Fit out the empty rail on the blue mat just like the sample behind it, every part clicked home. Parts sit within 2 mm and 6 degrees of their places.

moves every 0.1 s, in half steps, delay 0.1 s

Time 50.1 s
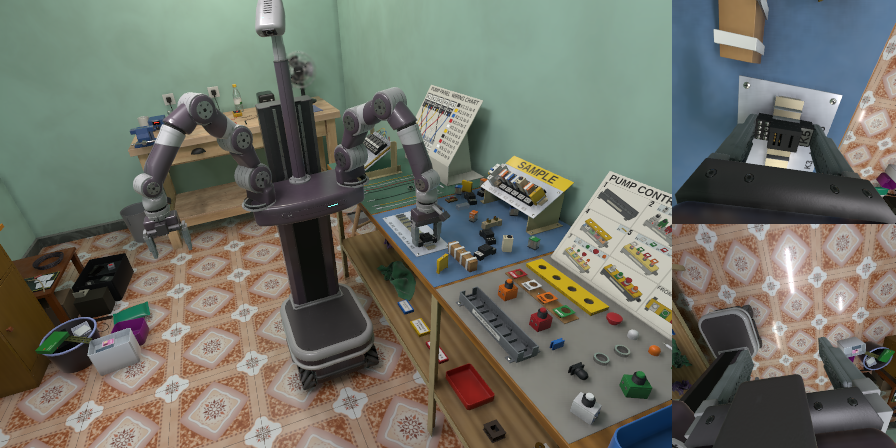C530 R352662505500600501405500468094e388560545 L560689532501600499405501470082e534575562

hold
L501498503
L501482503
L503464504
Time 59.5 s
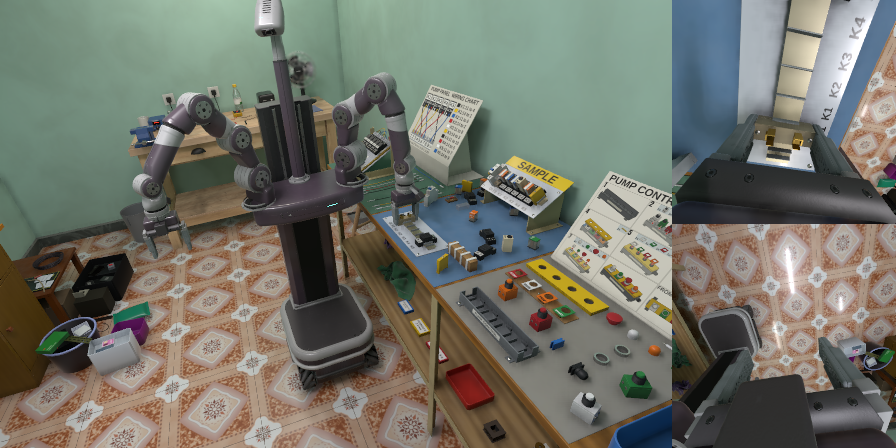C530 R351662505500600501405500468094e387560545 L548690570501600499405501470071e530567582

L499502502
L499498502
L499494502
hold
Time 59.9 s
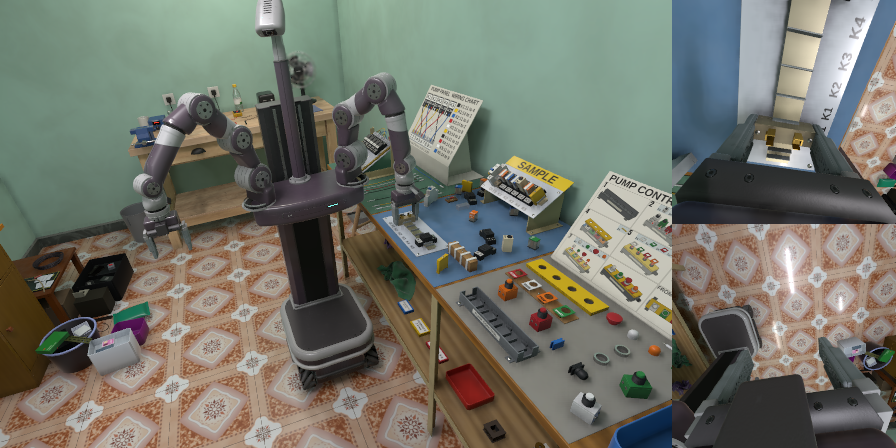C530 R352662505500600501405500468094e388560545 L548690570501600499405501470071e530567582

hold
L500494500500500500511
hold
hold
L499498502
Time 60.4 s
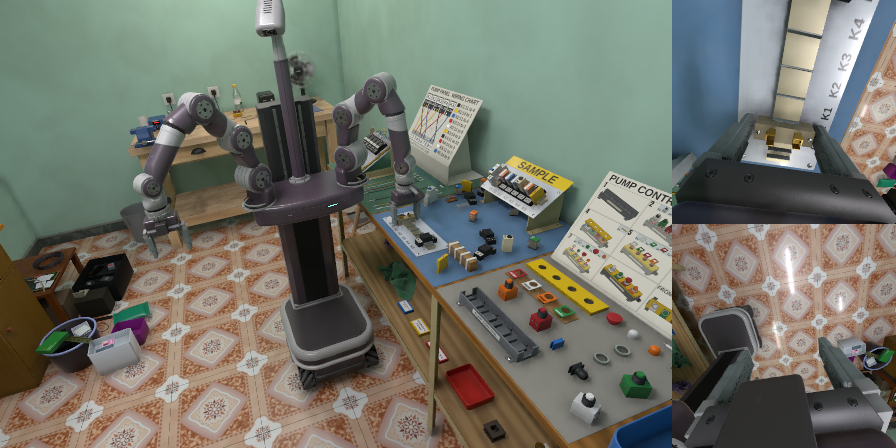C530 R352662505500600501405500468094e388560545 L548690570501600499405501470082e529567582

L501496503
L501482503
L501466503
L504446505
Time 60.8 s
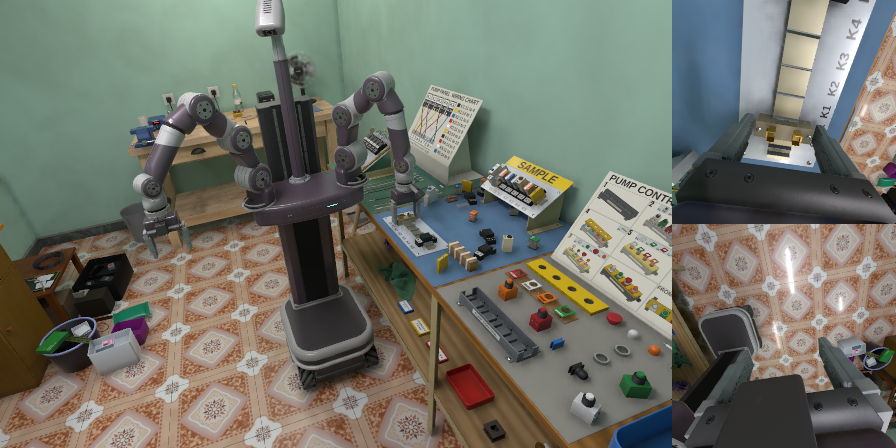C530 R352662505500600501405500468094e388560545 L548688570501600499405501470082e528565583

L515434510
L534432526
L554436544499500502470
L571448559
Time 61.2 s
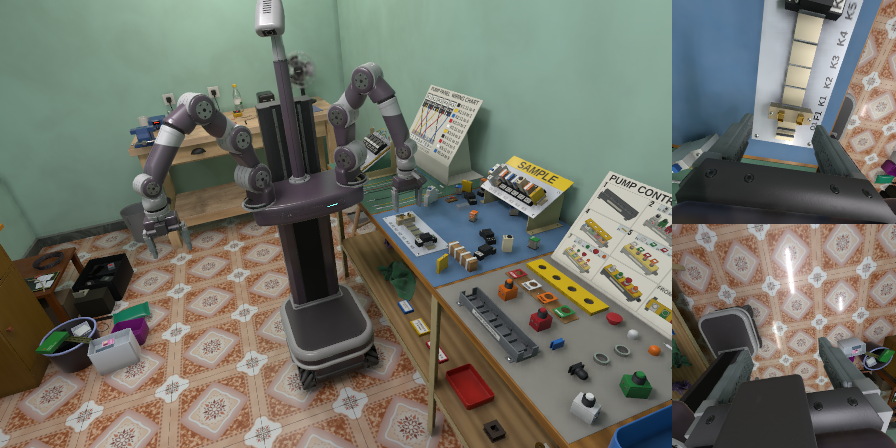C530 R352662505500600501405500468094e388560545 L552675572502600499405501470082e519559591

L580464571
L587482576
L590496574
L595510569
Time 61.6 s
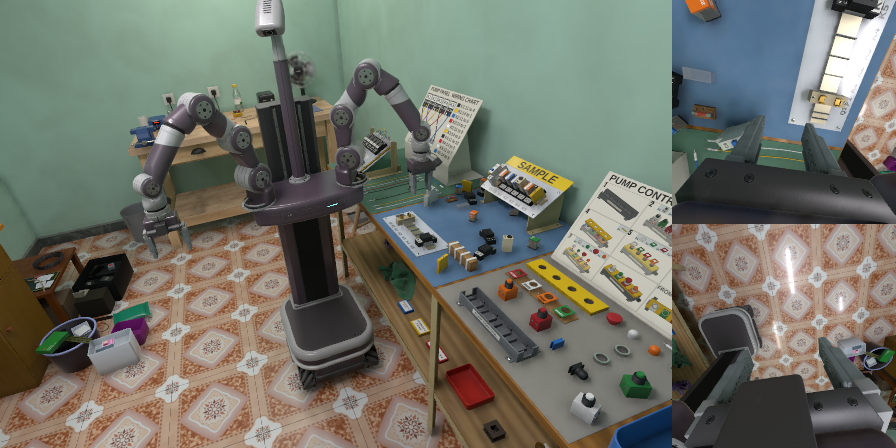C530 R352662505500600501405500468094e387560545 L568666586501600497405500470052e523558597

L597520566
L598528560
L592532552
L577534542
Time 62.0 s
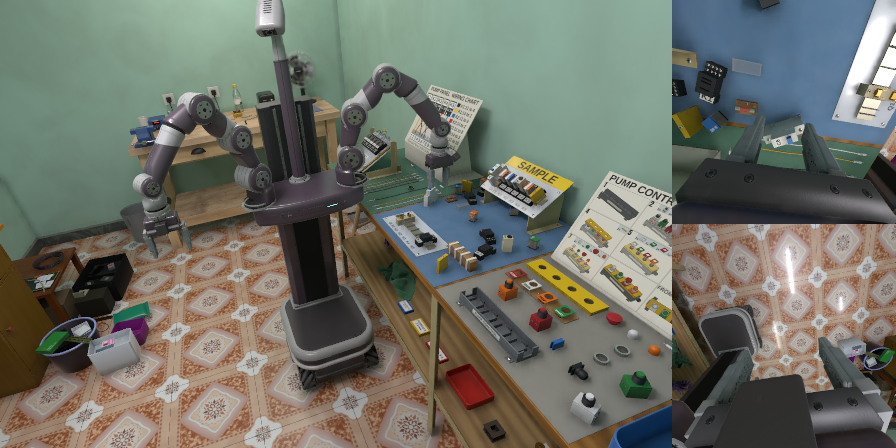C530 R352662505500600501405500468094e387560545 L588670600500600498405499470052e539564601

L558536532
L537532519
L520526510
L506516505
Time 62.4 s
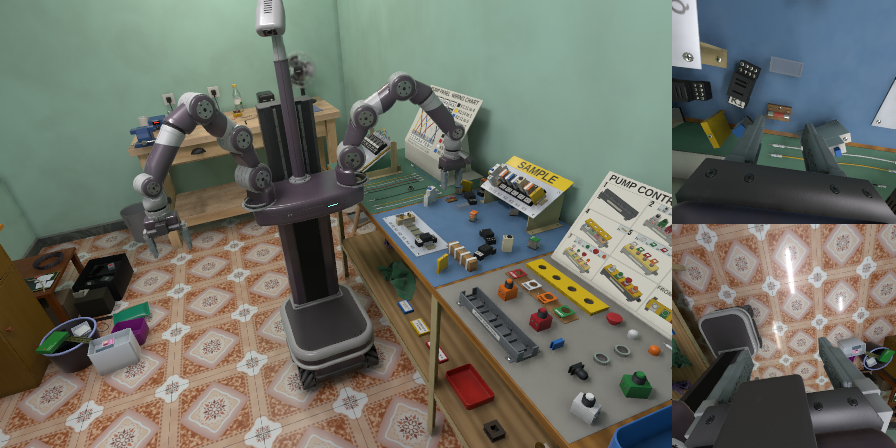C530 R352662505500600501405500468094e387560545 L601677607500600498405500470052e551572604

L501508503
L500504500
hold
hold
